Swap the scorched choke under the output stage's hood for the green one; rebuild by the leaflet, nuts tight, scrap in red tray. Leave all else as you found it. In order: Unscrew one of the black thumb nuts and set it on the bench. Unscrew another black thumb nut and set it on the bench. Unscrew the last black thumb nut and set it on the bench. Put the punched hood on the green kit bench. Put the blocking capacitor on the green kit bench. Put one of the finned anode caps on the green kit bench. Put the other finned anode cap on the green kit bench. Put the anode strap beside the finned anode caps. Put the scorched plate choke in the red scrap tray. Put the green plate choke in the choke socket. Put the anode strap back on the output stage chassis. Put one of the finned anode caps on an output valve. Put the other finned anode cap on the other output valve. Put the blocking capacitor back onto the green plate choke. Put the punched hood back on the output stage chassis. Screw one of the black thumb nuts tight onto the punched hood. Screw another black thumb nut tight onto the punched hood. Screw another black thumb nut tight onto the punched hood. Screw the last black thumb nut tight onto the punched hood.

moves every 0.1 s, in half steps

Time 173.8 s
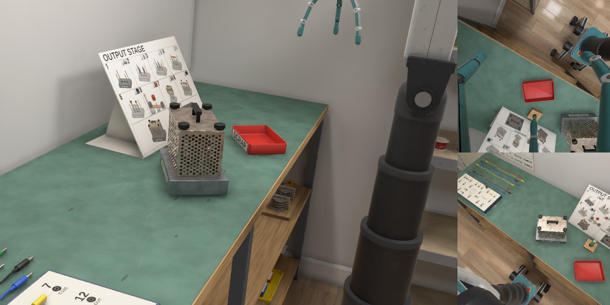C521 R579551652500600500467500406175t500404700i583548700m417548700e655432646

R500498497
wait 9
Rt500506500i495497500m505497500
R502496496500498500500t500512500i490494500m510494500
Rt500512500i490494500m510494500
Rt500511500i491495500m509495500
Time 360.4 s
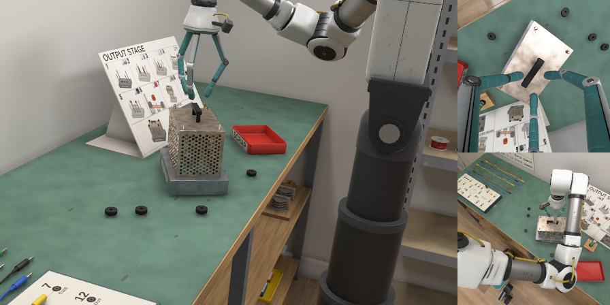C521 R485581565498600499404498472042t500473699i524514700m476514699e565544587

hold
hold
Rt500503500i497498500m502499500
R502498499t500505500i495497500m504497500
Rt500505500
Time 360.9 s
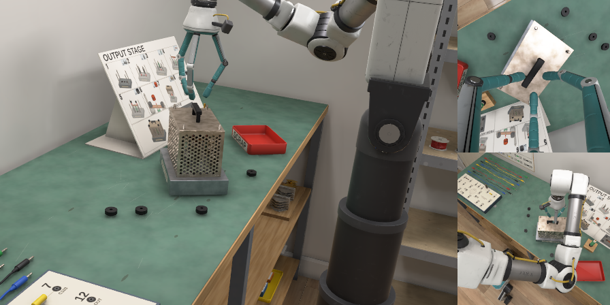C521 R485581565498600499404498473035t500477699i520512700m479512699e565544587

Rt500505500i495497500m504498500
Rt500505500i495497500m504498500
Rt500505500i495497500m504498500
Rt500505500i495497500m504498500
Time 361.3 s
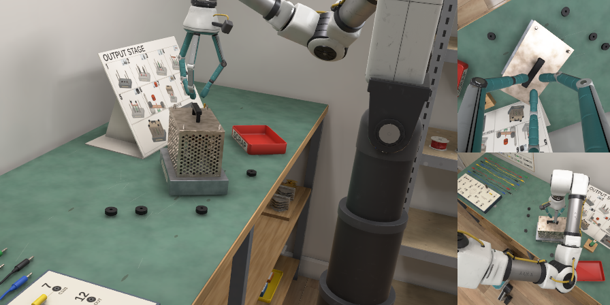C521 R485581565498600499404498473022t500483699i514508700m484509699e566544587

Rt500505500i495497500m504498500
Rt500505500i495497500m504498500
Rt500505500i495497500m504498500
Rt500505500m504497500
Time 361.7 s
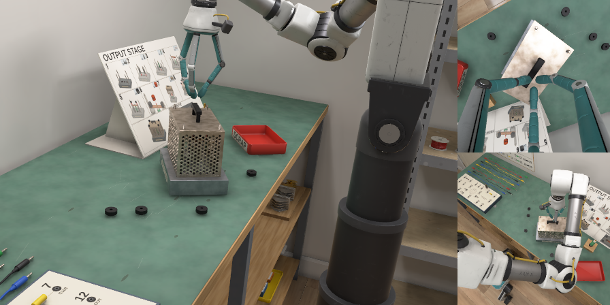C521 R485581565498600499404498473010t500489699i508505700m488507699e566544587

Rm504497500
Rt500496500i504502500m499500500
Rt500489500i509506500m493504500
Rt500484500i514508500m488507500
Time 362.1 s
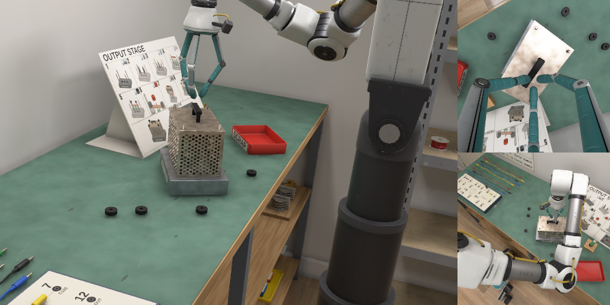C521 R485581565498600499404498473019t500484699i513508700m486508699e566544587

Rt500486500i513507500m488507500
Rt500492500
hold
Ri501501500
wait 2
R502498496
R502500496500502500500
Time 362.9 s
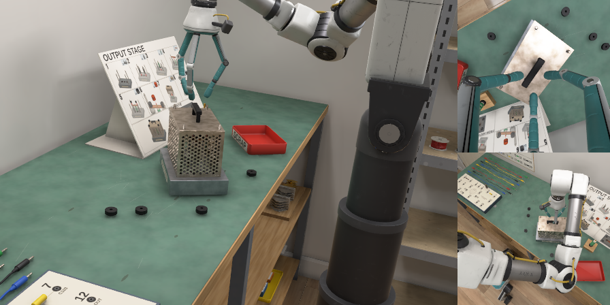C521 R485581565498600499404498473042t500473700i524514700m476513699e566544587

hold
hold
hold
R500498497t500503500i497498500m502499500
Rt500505500i495497500m504498500
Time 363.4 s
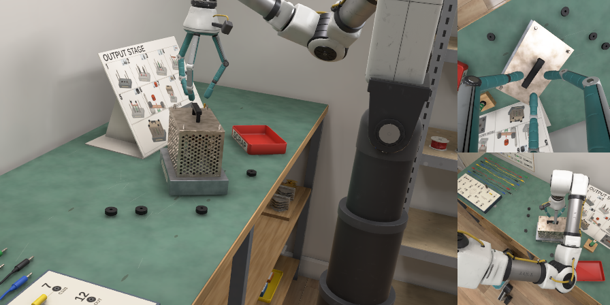C521 R485581565498600498404498473041t500473700i523513700m477513699e566544587

Rt500505500m504498500
Rt500505500i495497500m504498500
Rt500505500i495497500m504498500
Rt500505500i495497500m504498500
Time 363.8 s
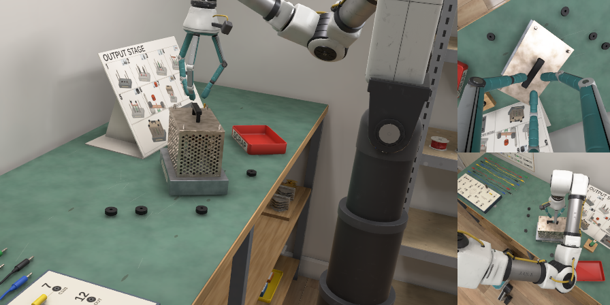C521 R485582565498600498404498473027t500480699i517510700m482511699e566544587

Rt500505500i495497500m504498500
R502498499t500505500i495497500m504498500
Rt500505500i495497500m504498500
Rt500505500i495497500m504498500
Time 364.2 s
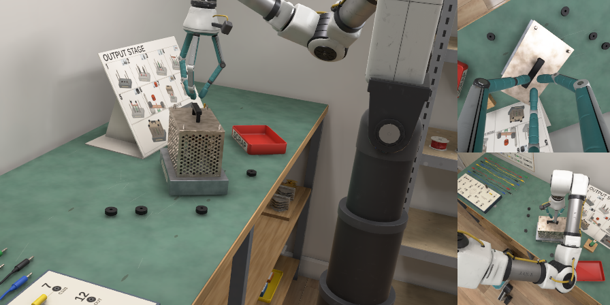C521 R485582565498600498404498473015t500487699i511506700m487508699e566544587

Rt500505500m504497500
Rm504497500
Rt500498500i502501500m501499500
R502496496t500491500i507505500m495503500
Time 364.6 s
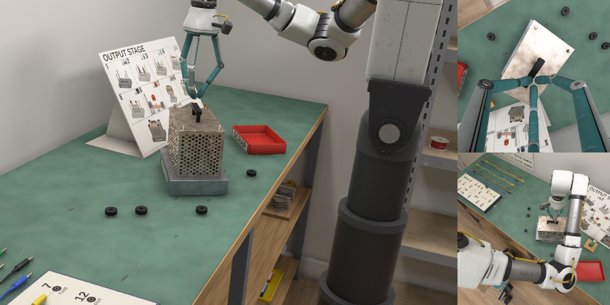C521 R485582565498600498404498473006t500491699i508504700m491505699e566544587

Rt500486500i512507500m489506500
Rt500485500i514508500m487508500
R500496497
Rm495503500
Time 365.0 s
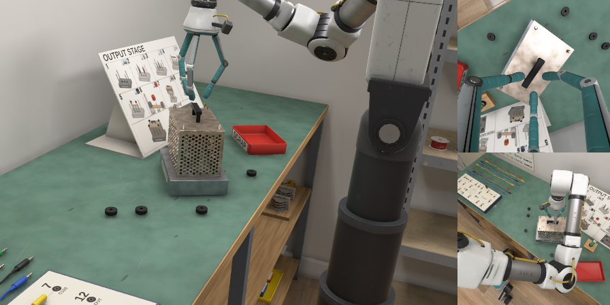C521 R485581565498600498404498473039t500474700i522513700m478513699e566544587

hold
hold
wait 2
R499496496498494501500
R498494494500486503500
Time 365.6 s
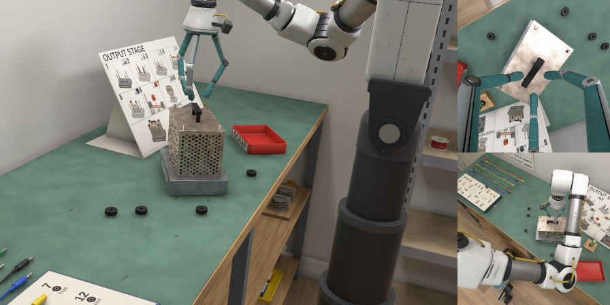C521 R485581565498600498404497472042t500473700i524514700m477514699e566544587

R495492491501478502500
R492492491504468502500
R490490488504458502500
R487490487505448503500
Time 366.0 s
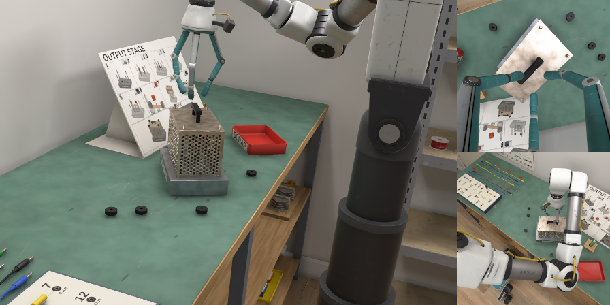C521 R483580564497600499411497454042t500473700i524514700m476514699e564542588

R487488484504438505500e495472519
R487488484505430503500e493464523
R489486483505424503500e494460525
R489488483507418502500e493458526
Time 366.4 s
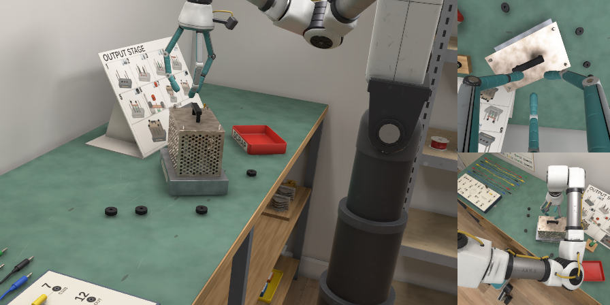C521 R481578562495600501437498422042t500473700i524514700m476514699e562537591

R490488485507412502500e494456525
R492490486507406499500e494452528
R496490488507402499500e496448527
R500494490506400498500e499448527
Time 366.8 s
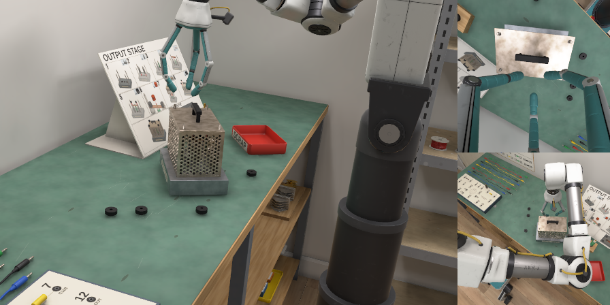C521 R479577560494600502487502401042t500473700i524514700m476514699e560529595

R504494492506400498500e504448527
R506496495507400497500e506446526
R509498498507400497500e507446525
R512500498506402495500e509446524
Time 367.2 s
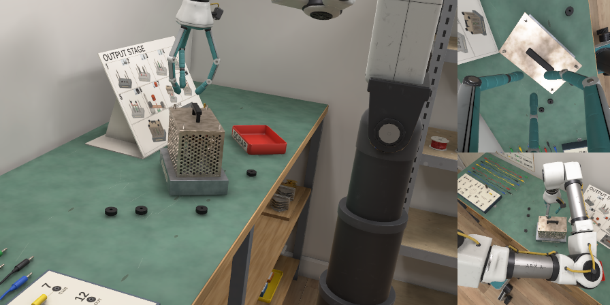C521 R480577560495600504545506411042t500473700i524514700m476514699e560521599

R514500502503404495500e513448523
R517500505503408495500e515450522
R518502506501410494500e519452521
R521502506501416494500e519456518
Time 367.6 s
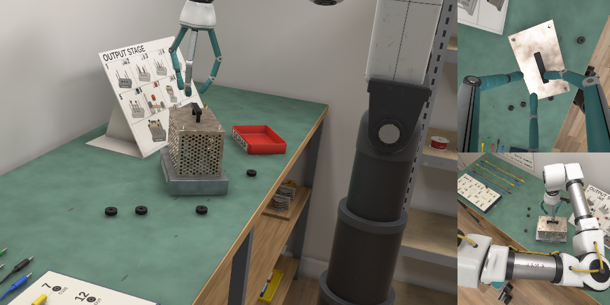C521 R483578561496600503584505447042t500473700i524514700m476514699e561512602

R521504506501420494500e517458515
R520504509501426494500e520462515
R519504508499432496500e520468512
R519502508497440497500e522470511
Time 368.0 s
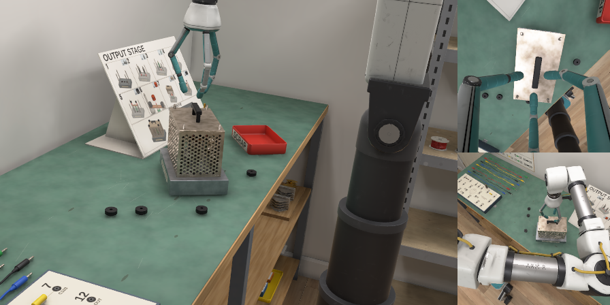C521 R486579562498600502599502487042t500473700i524514700m476514699e564506604

R518502506497448497500e522472511
R516500507499456498500e516474507
R514500504499462498500e516478507
R511500504499470498500e515484506
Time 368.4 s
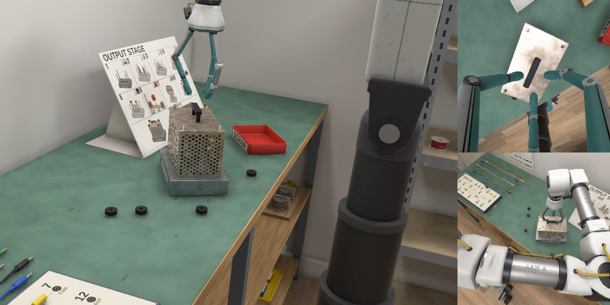C521 R488579564499600500599501513042t500473700i524514700m476514699e566501606

R510500502499478498500e510490502
R507500499499486498500
hold
R502498496500496500500
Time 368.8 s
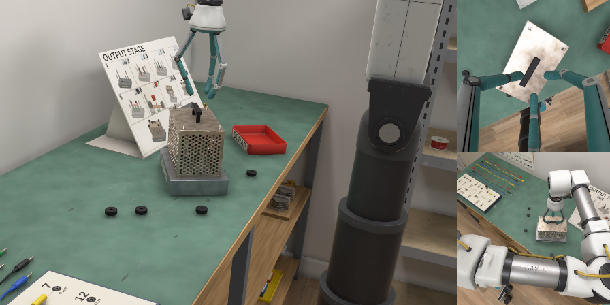C521 R489580564500600500598500521042t500473700i524514700m476514699e567500606

hold
hold
R496510498500504500500
R492522499500508500500
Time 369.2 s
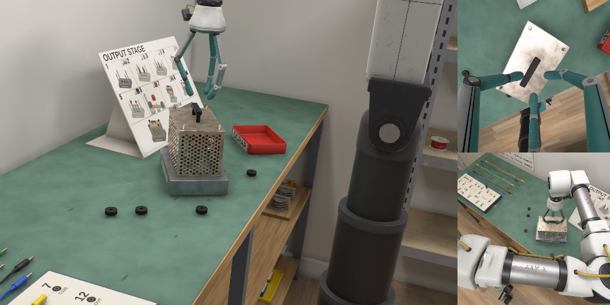C521 R489581564500600500598500520042t500473700i524514700m476514699e567500606

R492536499500508500500
R494540499
R499540498
R500536497t500503500i497498500m502499500
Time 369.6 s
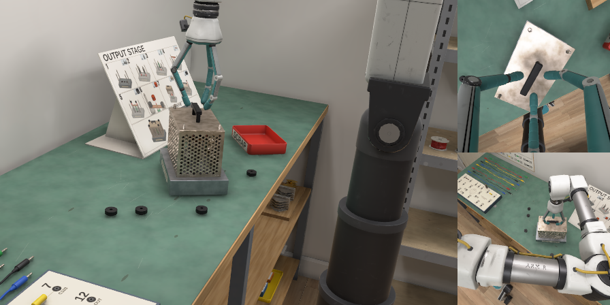C521 R488588564500600500598500518042t500473700i524514700m476514699e565503605

R502524496t500505500i495497500m504498500
R500510497501498502500t500505500
Rt500505500i495497500m504498500
R502498496500496500500t500505500i495497500m504498500
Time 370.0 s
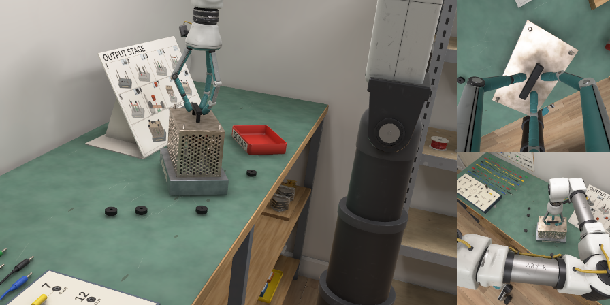C521 R488590564500600500598500518029t500479700i518510700m481511699e565504605

R502498496500496500500t500505500i495497500m504498500
R502498496500496500500t500505500i495497500m504497500
R500498497500496500500t500501500i495497500m504497500
R503496497500496500500i495497500m504497500
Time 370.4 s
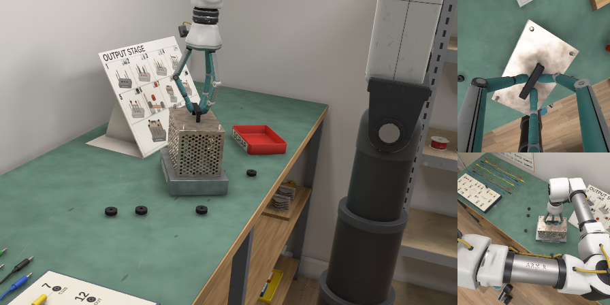C521 R488590564500600500598500521019t500482700i512507700m486508699e565504605

Ri499500500m504498500
Rm504498500
R500498497m504498500
Rt500502499i497498499m501499499
Rt500512496i485490494m513492494
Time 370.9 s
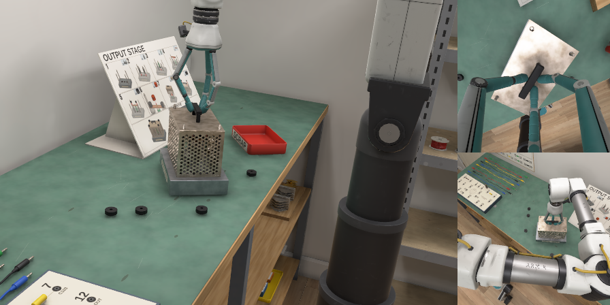C521 R488590564500600500598500522016t500482700i511507700m490507699e565504605

Rt500522492i473484487m525485488
R500488497t500529488i468480482m531481483
R502474496i474481485m525482486
R502448496t500528489i474480485m524481486
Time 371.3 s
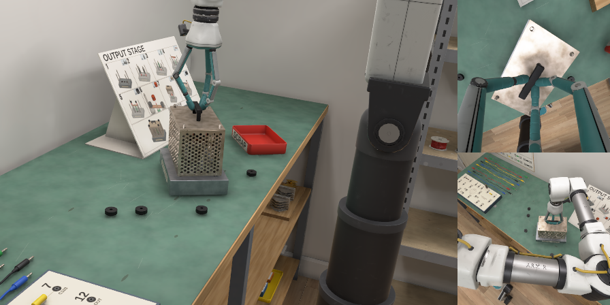C521 R488588564500600500598500522006t500485698i504505698m496506697e565504605

R502420496m523480486
R502392496i475479485
R502372496
R500366497
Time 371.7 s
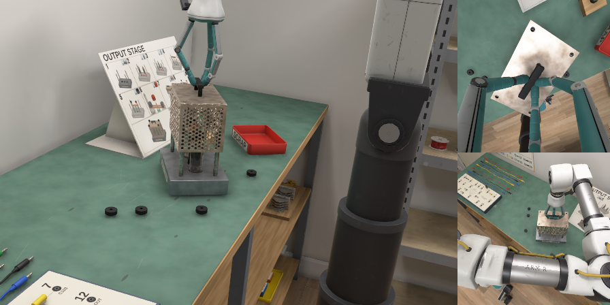C521 R488571564500600500598500522006t500484698i504505698m496505697e566499606

R500374497t500527489i476478485m523479486e495458504
R499394496502500499500e491466502
R495416494e491472502
R485444491i477478485m522479486e483484498
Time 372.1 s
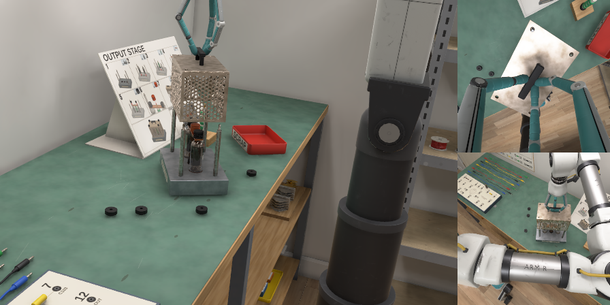C521 R487554564500600500598500522006t500484698i504505698m496505697e564493607

R471468490
R453486484m521478486
R434492479
R416496475t500528489i478477486m521478487
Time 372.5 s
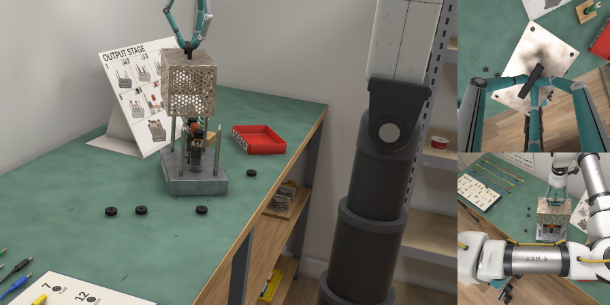C521 R479552562501600500598499522006t500484698i504504698m496504697e557493605

R402496471
R392496469
R390494468
R392494469i479478486m519478487
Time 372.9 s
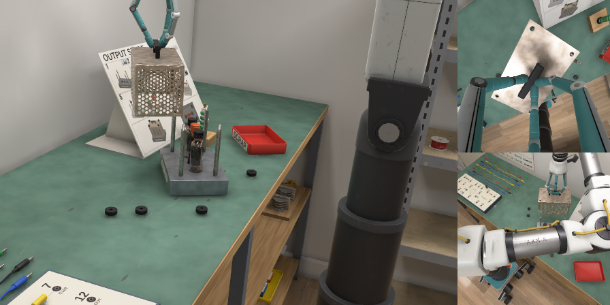C521 R460552558501600500598499522006t500483699i504504698m496504697e540494598

R402494471
R417502474
R434516479i480477486
R452540485
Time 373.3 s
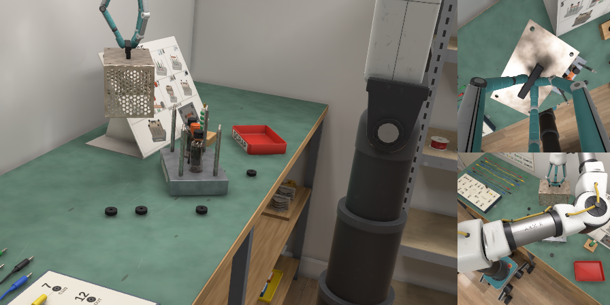C521 R446554554501600500598499522006t500483699i504504698m496504697e527494590

R470564491i481477487m518478488
R485586494
R495598497
R499606496
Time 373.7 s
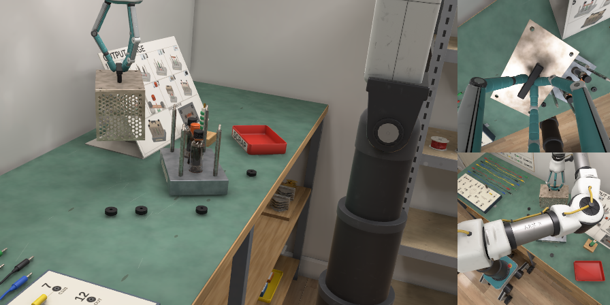C521 R443569554501600500598499521006t500483699i504503698m496503697e525499588

R502608496
R502610496t500530488i482477487m517478488
R503606497
R503596497
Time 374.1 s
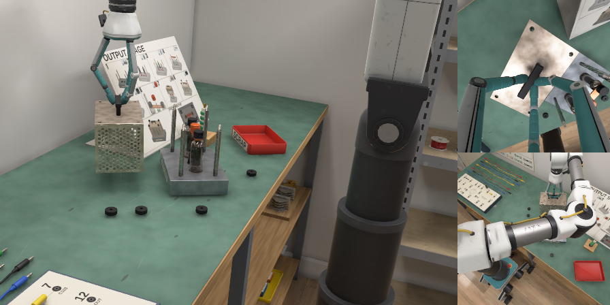C521 R443589554501600500598499522006t500483699i504503698m496503697e525508586

R503580497i483477488m516478489
R502562496
R502544496
R502526496
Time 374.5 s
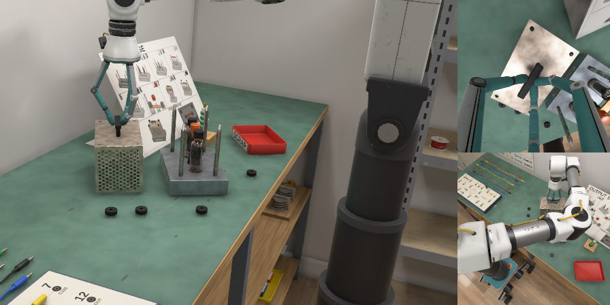C521 R443600554501600500598499522006t500483699i504503698m496503697e525513584

hold
Ri484476488m515477489
hold
hold
R500496497i485476489m514477490
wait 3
R500500497500498500500t500519493i489488494m510489494
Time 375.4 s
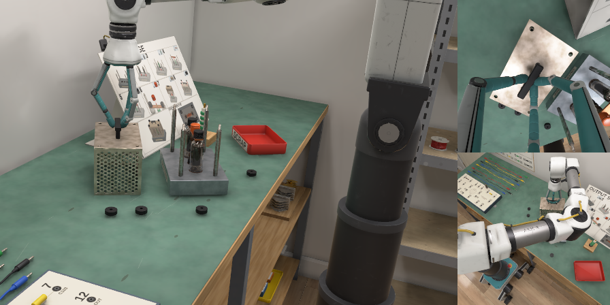C521 R443601554500600500598500522006t500483699i504503698m495503697e525514584

Rt500503499i498497499m501498499
R502500496500496500500t500499500i501500500m499500500
R502500496500496500500t500498500i502500500m499500500
R502500496500496500500t500498500i502500500m498500500
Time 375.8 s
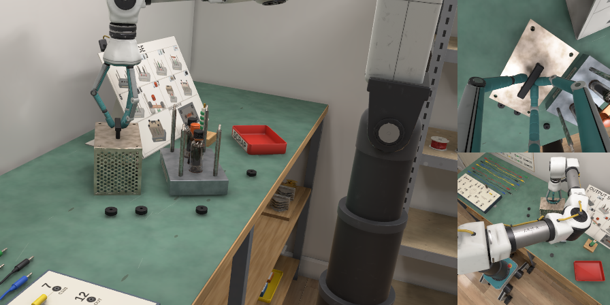C521 R443601554500600500597500523010t500480699i506505698m494505698e525514584

R502496499500496500500t500498500i502500500m498500500
R502478499t500492500i511505500m489505500
R502454499500502500500t500497500i512505500m489505501
R510426500500504500500t500496500i513506500m489505501
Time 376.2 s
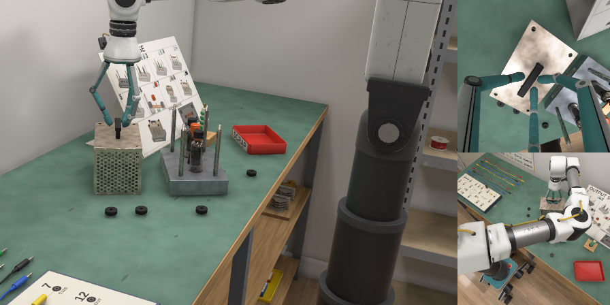C521 R443598554500600500597500525027t500474699i514509698m486509698e526513584

R525414503500506500500t500500501i506503501
R559430509t500501501i502501501
R590458520t500503501m499501501
R614482524t500503500
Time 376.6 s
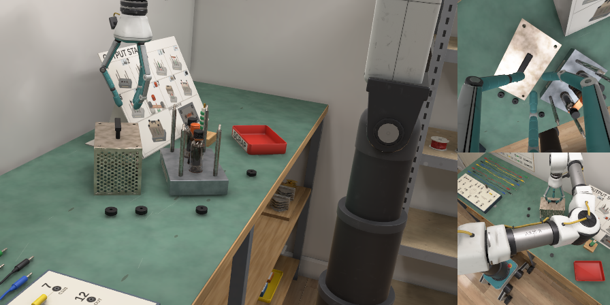C521 R450587555500600500598500522034t500476700i520512699m480511699e532508591

R622492527
R624496526
R621498526
R616498522
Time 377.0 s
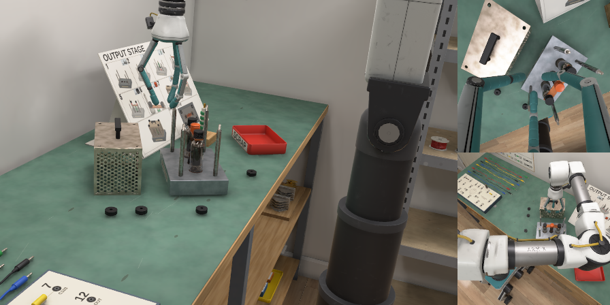C521 R471586560499600500598501522033t500477700i520511699m480511700e550506600

R607500521
R581508514
R553518509
R527518501
